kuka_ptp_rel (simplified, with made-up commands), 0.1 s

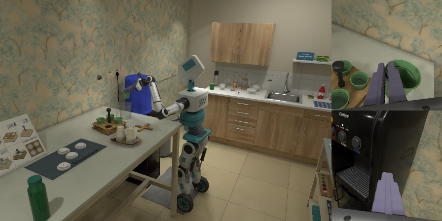R joints 57 60 -124 82 -112 -46 2, 488 -270 777, 72 63 -28, 66 -75 0, 0. L joints 97 94 -38 105 74 -91 -136, 409 588 1373, 84 33 -44, 49 -81 32, 7. Torso joints 394. Base. Camera -999 2051 1920, 52 -78 -34, -83 -56 2

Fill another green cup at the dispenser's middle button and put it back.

R: PTP_REL {A1 -0.13, A2 -0.15, A3 0.00, A4 -0.22, A5 0.02, A6 -0.11, A7 0.04}
R: GRIP(0.3)
L: PTP_REL {A1 1.00, A2 -1.07, A3 -0.92, A4 3.95, A5 1.06, A6 -0.54, A7 3.38}
L: GRIP(0.0)
SET_torso({t1 0.9})
